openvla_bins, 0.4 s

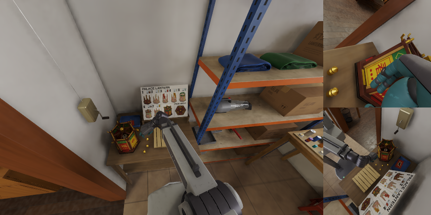R -123 220 853, -16 57 80, -89 27 -37, 28, tips 15 26 122, 24 69 123, 6 69 123, -9 32 78, -18 32 70. Base. Camera 880, 0 -72 -70

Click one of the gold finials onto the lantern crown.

119 197 121 105 131 95 76 128 128 128 128 128 128 128 128 128 128 128 128 128 128 128 128 128 128
